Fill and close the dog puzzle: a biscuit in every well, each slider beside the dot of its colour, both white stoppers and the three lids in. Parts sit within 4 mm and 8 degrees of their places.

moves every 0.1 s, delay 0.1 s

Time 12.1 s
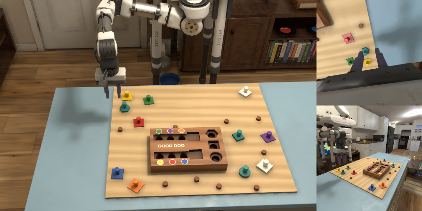C545 R456744500501600500400501497034e449688591

R507538469
R506534476
R503525485
R501517492
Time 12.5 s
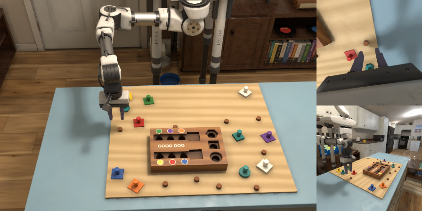C545 R460760487501600500400501497034e449698577

R500509498500500501500
hold
hold
hold
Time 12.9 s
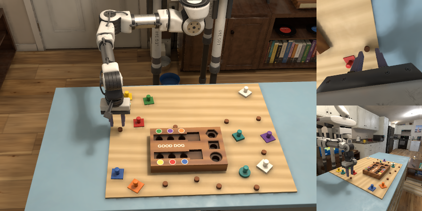C545 R460764485500600500400500497034e449701575

hold
R504507500500499500500
R507514500500499500494
R506517500
R502514500
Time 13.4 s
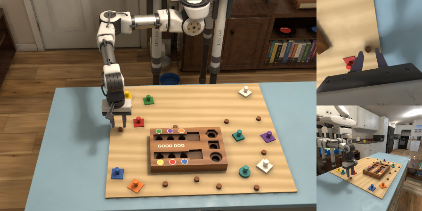C545 R462767485500600500400500496034e449702575

R500509500
R499505500
hold
hold
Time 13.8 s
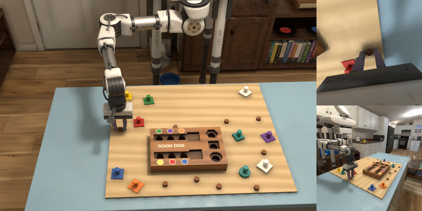C545 R462771485500600500400500496028e449705575

R500500500500500500487
hold
hold
hold
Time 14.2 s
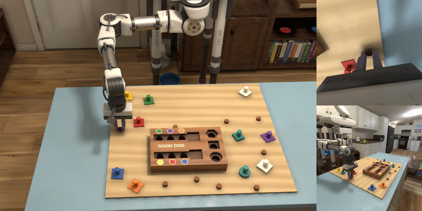C545 R462771485500600500400500496018e449705575

R500500500500500500496
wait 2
R502487499e501490498
R505475496e501485497
R514470487e503484487
R524474476e506486474
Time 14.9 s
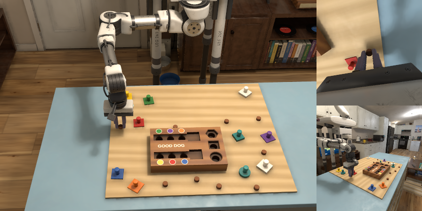C545 R463765484500600500400500496018e449702574

R533482467e510491462
R538486462e513492458
R540491460
R540495460
